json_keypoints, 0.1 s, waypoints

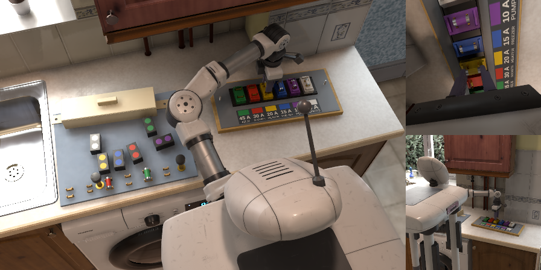R 736 -264 76, 0 -1 -100, -99 12 0, 30. Base. Camera -58 200 1252, 49 -14 -86, -30 -95 -1
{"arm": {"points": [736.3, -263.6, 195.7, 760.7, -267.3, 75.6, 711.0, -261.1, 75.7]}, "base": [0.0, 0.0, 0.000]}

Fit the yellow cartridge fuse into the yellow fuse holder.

{"arm": {"points": [736.5, -263.0, 185.1, 758.7, -266.3, 65.0, 713.3, -261.0, 65.1]}, "base": [0.1, 0.0, 0.000]}
